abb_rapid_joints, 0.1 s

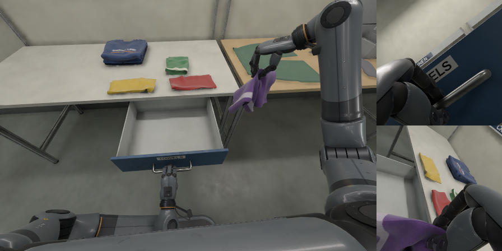R joints 33 47 10 108 80 -99 -20, 567 -292 1076, 7 9 -99, 60 79 11, 1, tips 20 31 123, 24 50 125, 6 48 125, -13 48 121. L joints 18 32 -98 82 -79 -93 132, 379 44 704, 86 -4 -51, -51 2 -86, 2, tips 16 -35 123, 24 -55 126, 6 -53 124, -13 -53 122. Torso joints 618. Base. Head -5 52. Camera 126 -7 1365, 61 -5 -79, -9 -100 0
T_ROB_R: MoveAbsJ [32.8,47.1,9.5,108.0,79.6,-99.1,-19.6], vmax, fine, tool0;
T_ROB_R: g_MoveTo 1.1;
T_ROB_R: Set_thumb [20.2,31.4,123.0];
T_ROB_R: Set_index [23.7,50.2,124.9];
T_ROB_R: Set_middle [5.6,47.8,125.1];
T_ROB_R: Set_ring [-12.6,47.9,121.4];
T_ROB_L: MoveAbsJ [18.1,32.1,-97.9,82.0,-78.9,-93.1,131.5], vmax, fine, tool0;
T_ROB_L: g_MoveTo 2.2;
T_ROB_L: Set_thumb [16.2,-35.1,123.2];
T_ROB_L: Set_index [24.1,-54.8,125.9];
T_ROB_L: Set_middle [5.6,-52.7,123.7];
T_ROB_L: Set_ring [-13.1,-53.0,122.0];
Set_torso [617.6];
Set_base [0.0,0.0,0.0];
Set_head [-4.9,52.1];

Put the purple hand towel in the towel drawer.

T_ROB_R: MoveAbsJ [32.7,47.1,9.6,108.0,79.6,-99.2,-19.7], vmax, fine, tool0;
T_ROB_R: g_MoveTo 0.0;
T_ROB_R: Set_thumb [22.7,70.5,103.4];
T_ROB_R: Set_index [21.6,23.5,110.3];
T_ROB_R: Set_middle [5.6,34.6,117.2];
T_ROB_R: Set_ring [-12.2,48.3,121.2];
T_ROB_L: MoveAbsJ [18.1,32.1,-98.0,82.2,-78.9,-93.2,131.3], vmax, fine, tool0;
T_ROB_L: g_MoveTo 4.7;
T_ROB_L: Set_thumb [16.2,-34.1,123.3];
T_ROB_L: Set_index [24.1,-56.7,125.9];
T_ROB_L: Set_middle [5.6,-55.7,123.7];
T_ROB_L: Set_ring [-13.1,-55.0,121.0];
